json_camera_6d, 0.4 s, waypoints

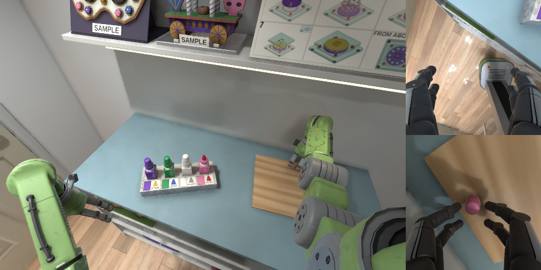R 468 140 881, 0 71 71, -66 53 -53, 40, tips 18 -28 146, 18 28 147, -18 28 147, -18 -27 147. L -391 276 585, 0 71 71, 99 -12 12, 126, tips 18 74 147, 18 -74 147, -18 -74 147, -18 74 147. Base. Head -10 45. Camera 759, 0 -71 -71
{"right": {"position": [0.468, 0.140, 0.881], "rotation": [0.748, 0.469, -0.470, -0.664, 0.530, -0.528], "gripper": 0.040, "thumb": [0.018, -0.028, 0.146], "index": [0.018, 0.028, 0.147], "middle": [-0.018, 0.028, 0.147], "ring": [-0.018, -0.027, 0.147]}, "left": {"position": [-0.391, 0.276, 0.585], "rotation": [-0.172, -0.696, 0.697, 0.985, -0.121, 0.122], "gripper": 0.126, "thumb": [0.018, 0.074, 0.147], "index": [0.018, -0.074, 0.147], "middle": [-0.018, -0.074, 0.147], "ring": [-0.018, 0.074, 0.147]}, "base": [0.000, 0.000, 0.000], "head": [-0.173, 0.784]}

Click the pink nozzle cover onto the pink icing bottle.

{"right": {"position": [0.468, 0.142, 0.883], "rotation": [0.748, 0.469, -0.469, -0.664, 0.532, -0.526], "gripper": 0.038, "thumb": [0.018, -0.026, 0.146], "index": [0.018, 0.025, 0.147], "middle": [-0.018, 0.025, 0.147], "ring": [-0.018, -0.025, 0.147]}, "left": {"position": [-0.392, 0.276, 0.585], "rotation": [-0.172, -0.697, 0.696, 0.985, -0.122, 0.121], "gripper": 0.126, "thumb": [0.018, 0.074, 0.147], "index": [0.018, -0.074, 0.147], "middle": [-0.018, -0.074, 0.147], "ring": [-0.018, 0.074, 0.147]}, "base": [0.000, 0.000, 0.000], "head": [-0.173, 0.784]}
